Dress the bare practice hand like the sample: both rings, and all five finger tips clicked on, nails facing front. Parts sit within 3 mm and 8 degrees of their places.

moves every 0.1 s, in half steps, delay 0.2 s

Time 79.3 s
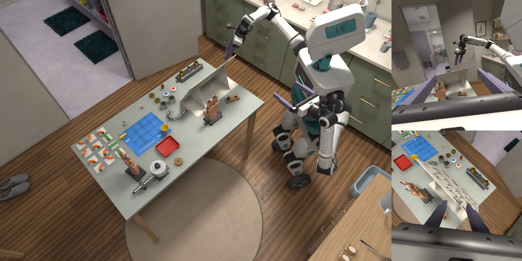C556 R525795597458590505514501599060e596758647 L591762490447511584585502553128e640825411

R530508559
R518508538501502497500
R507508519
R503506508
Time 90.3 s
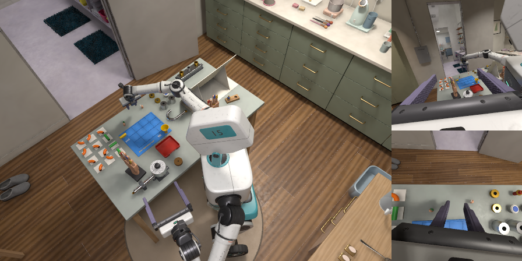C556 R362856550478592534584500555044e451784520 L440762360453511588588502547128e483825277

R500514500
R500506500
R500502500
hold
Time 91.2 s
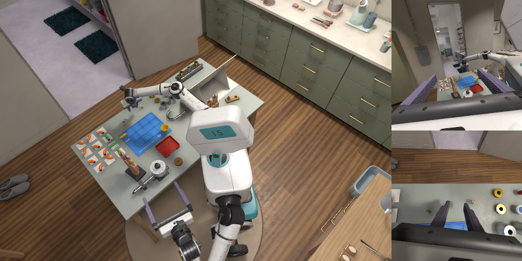C556 R362861551478591534584500554044e450787519 L440762360453511588588502547128e483825277

R540518564500498500500
R534524552500496500500
R521520533
R510514516
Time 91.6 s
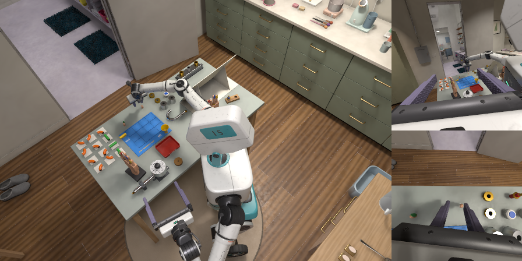C556 R370864563477591534583500556044e457788525 L440762360453511588588502547128e483825277

R502508506
R501502502
hold
hold
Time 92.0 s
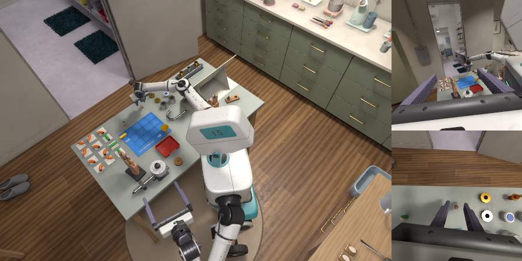C556 R372866567476591534582500557044e459790526 L440762360453511588588502547128e483825277

R502516499499500498493e492498495
R502532499499502498486
R500540500
R501540502500500500484
R500530500
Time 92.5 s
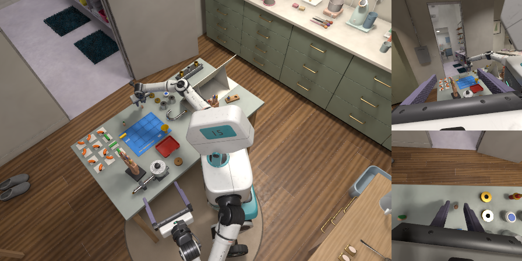C556 R372869566477591534583500556044e458790525 L440762360453511588588502547128e483825277

R499518498
hold
hold
R500500500500500500472
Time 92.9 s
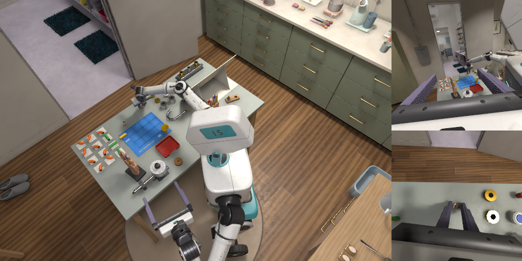C556 R372876566477591534583500556028e457792524 L440762360453511588588502547128e483825277

hold
hold
hold
R500498500
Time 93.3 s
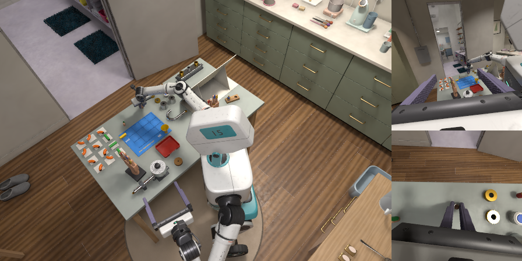C556 R372876566477591534583500556017e457793524 L440762360453511588588502547128e483825277

R500488500
R501476502
R500466500
R502464499
R500478500
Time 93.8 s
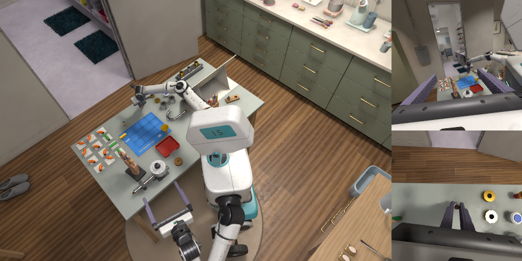C556 R372873567477591534583500556017e457792525 L440762360453511588588502547128e483825277

R500492500
hold
hold
R499486498 L489506493490500495500
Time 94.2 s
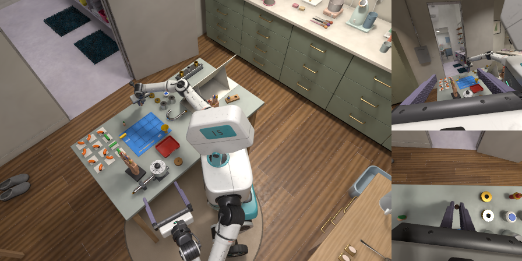C556 R372869566477591533583500556017e458790525 L440762360453511588588502547128e483825277

R501468496500496500500 L480514486481502490494
R500442483500492500500 L476516481477498483500
R500420470500486500500 L477516477475490479491
R502406454499478498500 L480516473475484477500
